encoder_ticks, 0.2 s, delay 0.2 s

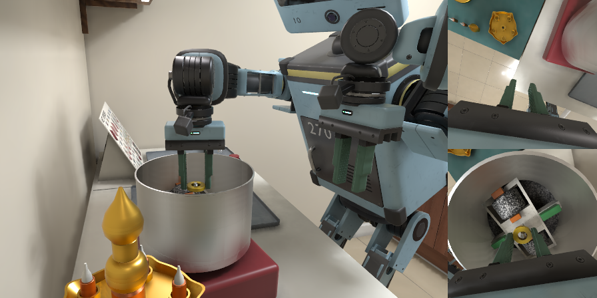R joints 118 -9 -85 52 91 -96 -8, 553 84 1016, -1 1 -100, 93 -36 -1, 36. L joints 152 66 -111 123 -70 94 -124, 389 313 1080, 1 0 -100, 2 -100 0, 27. Torso joints 431. Base. Camera 770 636 1261, -43 -86 -28, -90 44 2
3393,1945,1082,2634,3084,958,1959,36,3780,2803,785,3449,1250,3118,637,27,431,0,0,2048

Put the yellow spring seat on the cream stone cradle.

3363,1952,1051,2650,3078,997,1965,27,3780,2803,785,3449,1250,3118,637,27,431,0,0,2048
